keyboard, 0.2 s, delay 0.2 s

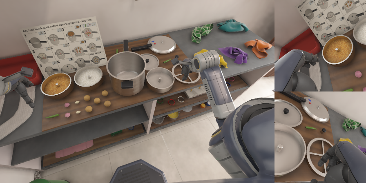R 248 544 475, 0 100 -1, 12 1 99, 19, tips 15 23 124, 15 70 125, 6 44 74, -9 41 66, -22 39 59. L -438 460 300, 0 100 0, 49 0 -87, 96, tips 15 12 123, 21 -106 124, 4 -106 125, -13 -107 122, -28 -104 102. Base. Head -17 56. Camera 691, 0 83 56, 100 0 0

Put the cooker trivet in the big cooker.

R> d22 f17 w36 e5 x19 thumb 2 27 -9 index 4 -26 -9 middle 0 0 -4 ring 1 0 -4 little 0 0 -2
